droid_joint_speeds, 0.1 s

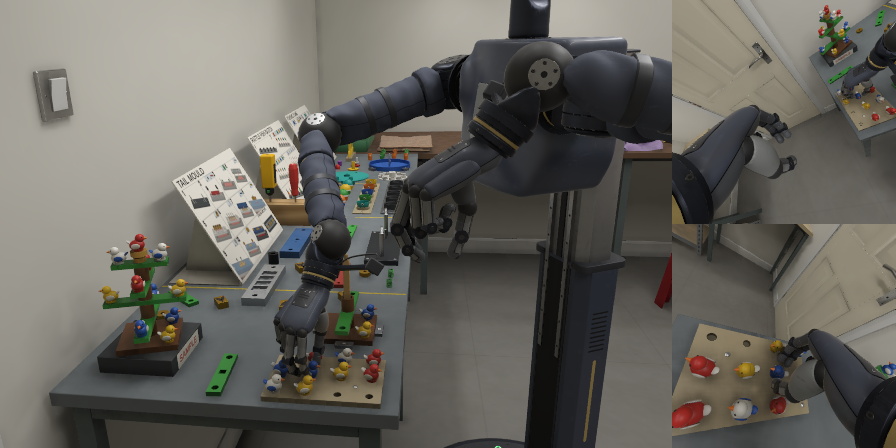R joints 74 7 -114 82 38 -40 66, 518 99 835, 0 1 -100, 77 64 0, 27, tips 15 26 124, 23 68 125, 6 68 125, -10 40 66, -21 39 59. L joints 93 96 -81 127 88 -64 15, 420 370 1131, 0 0 -100, -96 29 0, 28, tips 14 -25 125, 23 -68 125, 6 -68 125, -10 -40 66, -21 -39 60. Torso joints 770. Base. Camera 717 947 1374, -28 -91 -31, -95 30 -3

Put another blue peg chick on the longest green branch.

[0.04, -0.07, -0.14, -0.07, -0.02, 0.09, 0.13, 0.72, 0.000, 0.000, 0.000, 0.000, 0.000, 0.000, 0.000, 0.000, 0.000, 0.000, 0.000, 0.000, 0.000, 0.000, 0.000, -0.01, 0.01, -0.01, 0.01, -0.01, 0.02, -0.01, 0.71, 0.000, 0.000, 0.000, 0.000, 0.000, 0.000, 0.000, 0.000, 0.000, 0.000, 0.000, 0.000, 0.000, 0.000, 0.000, 0.006, 0.000, 0.000, 0.00]
